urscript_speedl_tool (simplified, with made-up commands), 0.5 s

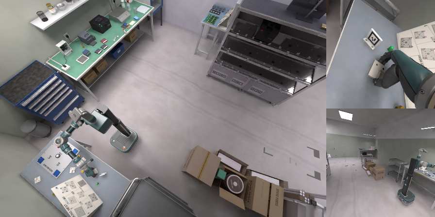R -784 1721 -20, 0 100 0, 56 0 -83, 53, tips 15 12 124, 24 81 125, 7 81 125, -10 40 61, -21 40 55. Base. Camera 2585, 1 91 42, 100 -1 0

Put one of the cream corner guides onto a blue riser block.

speedl(in_tool([-0.003, -0.006, -0.097, 0.00, 0.00, -0.05]), a=5)
rq_move(153)
set_thumb([0.000, 0.000, 0.000])
set_index([0.000, 0.000, 0.000])
set_middle([0.000, 0.000, 0.000])
set_ring([0.000, 0.002, -0.007])
set_little([-0.001, 0.002, -0.004])
set_base([0.000, 0.000, 0.000])
